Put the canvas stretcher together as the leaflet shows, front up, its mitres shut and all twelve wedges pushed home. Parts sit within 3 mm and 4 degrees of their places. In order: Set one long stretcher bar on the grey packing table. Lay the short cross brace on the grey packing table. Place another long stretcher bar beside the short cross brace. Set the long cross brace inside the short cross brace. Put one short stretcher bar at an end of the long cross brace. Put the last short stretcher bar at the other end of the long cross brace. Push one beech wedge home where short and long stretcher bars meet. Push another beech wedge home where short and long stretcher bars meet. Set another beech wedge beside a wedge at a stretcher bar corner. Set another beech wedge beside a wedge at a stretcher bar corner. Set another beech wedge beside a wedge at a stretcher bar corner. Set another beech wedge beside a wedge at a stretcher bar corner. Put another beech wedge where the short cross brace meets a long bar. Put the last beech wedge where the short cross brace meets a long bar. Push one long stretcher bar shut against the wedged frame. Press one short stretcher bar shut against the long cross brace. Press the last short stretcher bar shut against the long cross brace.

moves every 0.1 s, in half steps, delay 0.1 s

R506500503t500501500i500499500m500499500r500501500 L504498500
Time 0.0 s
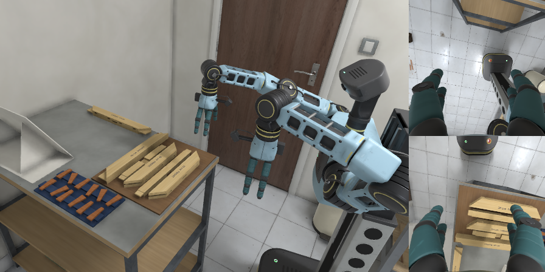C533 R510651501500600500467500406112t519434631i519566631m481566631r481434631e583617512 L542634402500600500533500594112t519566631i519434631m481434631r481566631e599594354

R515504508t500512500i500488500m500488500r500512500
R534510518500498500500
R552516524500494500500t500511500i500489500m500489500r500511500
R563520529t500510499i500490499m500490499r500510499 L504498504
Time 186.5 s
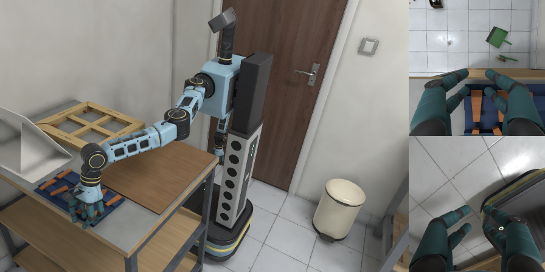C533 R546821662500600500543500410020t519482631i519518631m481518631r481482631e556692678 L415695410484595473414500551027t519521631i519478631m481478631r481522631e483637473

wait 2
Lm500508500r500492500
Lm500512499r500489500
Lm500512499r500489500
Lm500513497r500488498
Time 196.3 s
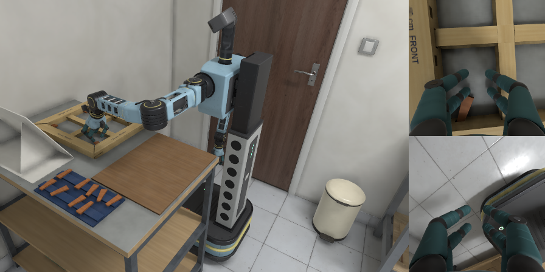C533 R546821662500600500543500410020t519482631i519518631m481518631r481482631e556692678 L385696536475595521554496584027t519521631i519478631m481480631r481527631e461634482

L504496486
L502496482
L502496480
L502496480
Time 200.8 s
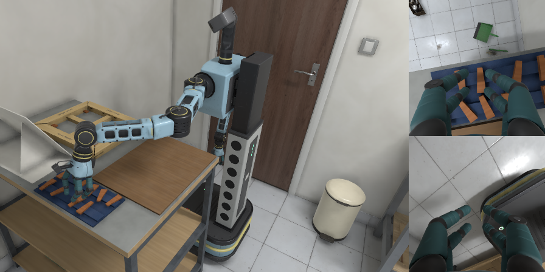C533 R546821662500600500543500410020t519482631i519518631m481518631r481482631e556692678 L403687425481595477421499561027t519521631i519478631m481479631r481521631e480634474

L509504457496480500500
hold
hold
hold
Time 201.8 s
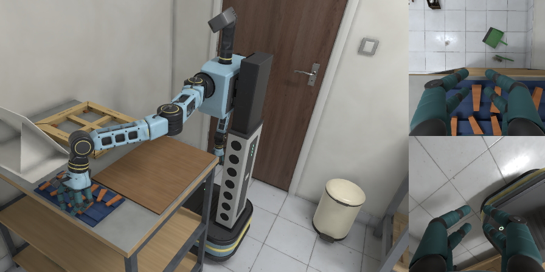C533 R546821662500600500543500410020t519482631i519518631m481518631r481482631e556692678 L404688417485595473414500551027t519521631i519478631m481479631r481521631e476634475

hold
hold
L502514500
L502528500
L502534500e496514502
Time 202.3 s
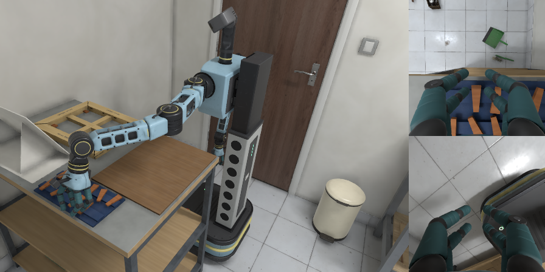C533 R546821662500600500543500410020t519482631i519518631m481518631r481482631e556692678 L404690417484595473414500551027t519521631i519478631m481479631r481521631e476634475

L502528500
L502516500
hold
hold
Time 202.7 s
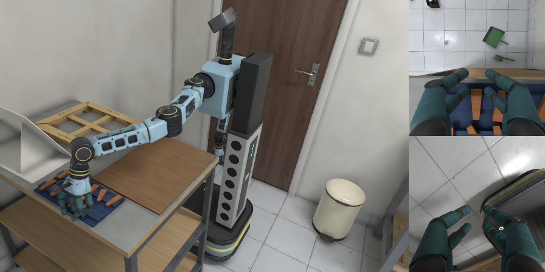C533 R546821662500600500543500410020t519482631i519518631m481518631r481482631e556692678 L404694417484595473414500551027t519521631i519478631m481479631r481521631e476636475

hold
Lm500508500r500493500
Lm500511500r500488499
Lm500511499r500488498
Lm500512498r500487497
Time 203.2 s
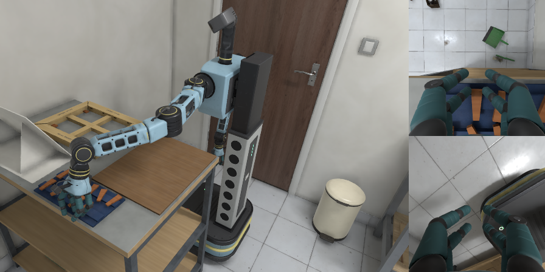C533 R546821662500600500543500410020t519482631i519518631m481518631r481482631e556692678 L404694417484595473414500551027t519521631i519478631m481483632r481517632e475636475

Lm500514496r500486496
hold
hold
hold
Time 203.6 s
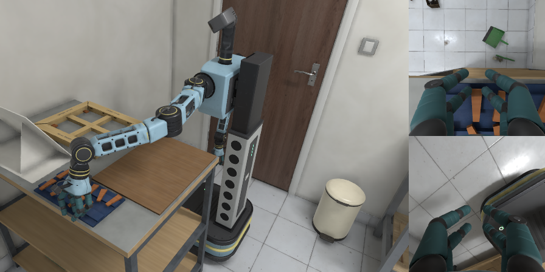C533 R546821662500600500543500410020t519482631i519518631m481518631r481482631e556692678 L404694417485595473414500551027t519521631i519478631m481484632r481516633e475636475

hold
L502484502
L501468508502502500500
L494456536500510502500
L486452571500518502500
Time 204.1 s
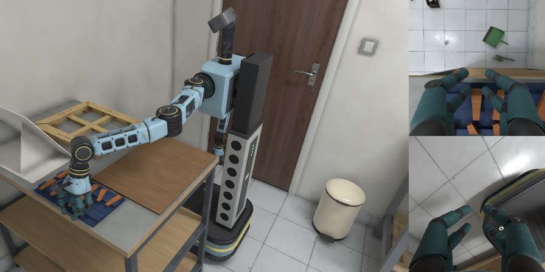C533 R546821662500600500543500410020t519482631i519518631m481518631r481482631e556692678 L404691418484595474414500552027t519521631i519478631m481484632r481516633e477635475

L481458603498524502500
L477466622500528500500
L476474630500532500500e531500495
L475480634500532500500e523504496
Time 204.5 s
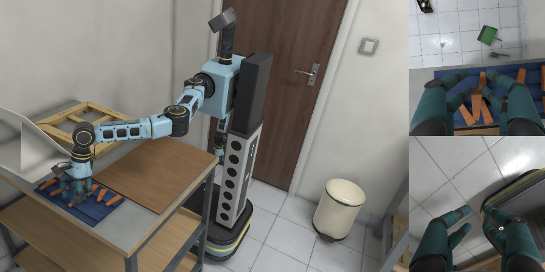C533 R546821662500600500543500410020t519482631i519518631m481518631r481482631e556692678 L400685434480595475422500562027t519521631i519478631m481484632r481516633e484634473

L475484636500534502500e514504498
L479486639500534502500e508502499
L481486641502534502500
L483488641502534502500
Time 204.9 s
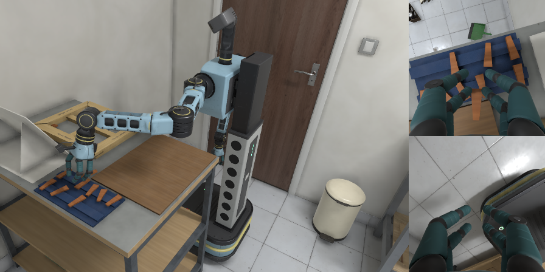C533 R546821662500600500543500410020t519482631i519518631m481518631r481482631e556692679 L396682455475594477435501576027t519521631i519478631m481484632r481516633e486634473

L487490639502534500500
L489490640502534500500
L493492640502534500500e478502502
L497494640502534502500e474504503
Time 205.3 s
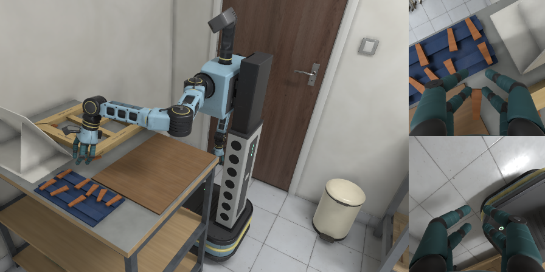C533 R546821662500600500543500410020t519482631i519518631m481518631r481482631e556692679 L393681475471594482448500585027t519521631i519478631m481484632r481516633e485633473

L499496641502534502500e471506507
L503498641500534502500
L507500642500534502500
L511500640500534502500
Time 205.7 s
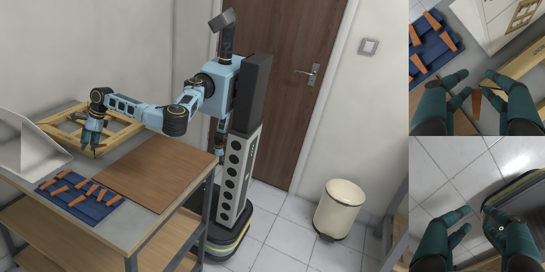C533 R546821662500600500543500410020t519482631i519518631m481518631r481482631e556692679 L392680501467593488467500594027t519521631i519478631m481484632r481516633e478634474

L515502638502534500500
L517504639502534500500
L519504639502534502500
L521506637502534502500
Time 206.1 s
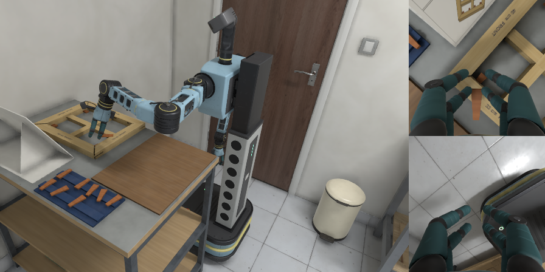C533 R546821662500600500543500410020t519482631i519518631m481518631r481482631e556692679 L394681523464593494486500599027t519521631i519478631m481484632r481516633e470633477

L523508637502534502500
L525510636502532502500
L527510636502532502500
L528514630502532502500
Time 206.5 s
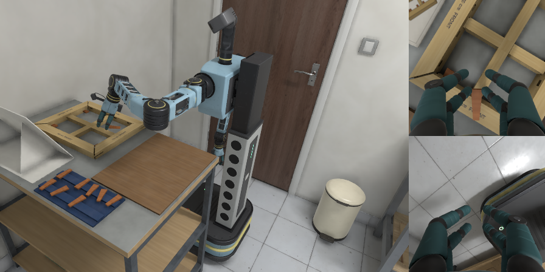C533 R546821662500600500543500410020t519482631i519518631m481518631r481482631e556692679 L397682546463593501504500600027t519521631i519478631m481484632r481516633e459634483

L525534607502526500500
L518554576502520500500
L511562543502512500500
L506556519
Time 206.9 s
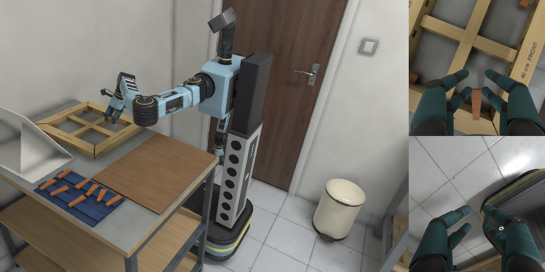C533 R546821662500600500543500410020t519482631i519518631m481518631r481482631e556692679 L400687562463593506517500599027t519521631i519478631m481484632r481516633e452635489

L503536506
hold
hold
hold
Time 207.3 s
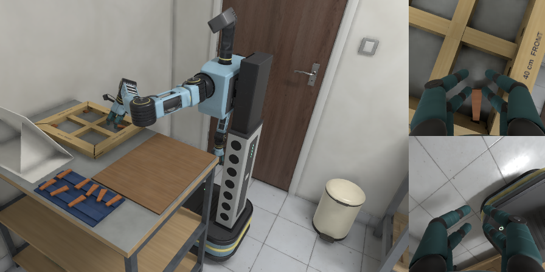C533 R546821662500600500543500410020t519482631i519518631m481518631r481482631e556692679 L400694565463592508520500598027t519521631i519478631m481484632r481516633e450636490

L502500498
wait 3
L504498498
hold
hold
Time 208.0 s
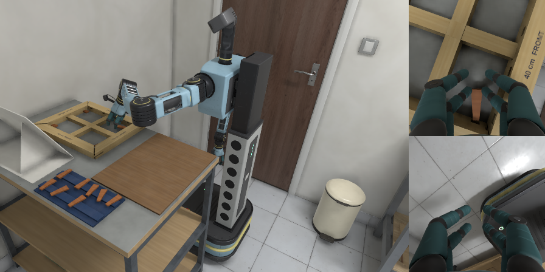C533 R546821662500600500543500410020t519482631i519518631m481518631r481482631e556692679 L400694564463592508520500598027t519521631i519478631m481484632r481516633e451636490

hold
L502500500
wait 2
L500500500500498502500
L500502502
L500502502500498502500e494496503
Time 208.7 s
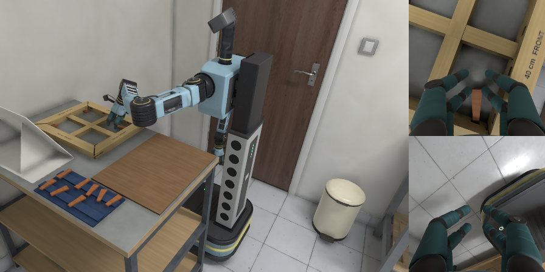C533 R546821662500600500543500410020t519482631i519518631m481518631r481482631e556692679 L400695564462592508519500598027t519521631i519478631m481484632r481516633e450636490

L502502500e498496502
L506498497e502496498
L513498493e507498495
L517498492e507498493
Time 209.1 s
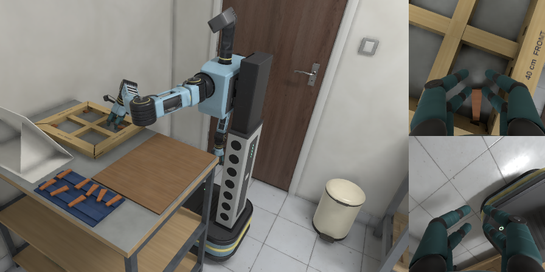C533 R546821662500600500543500410020t519482631i519518631m481518631r481482631e556692678 L401695564462592507519500598027t519521631i519478631m481484632r481516633e450636490

L517498492
L513498493
hold
L504500498
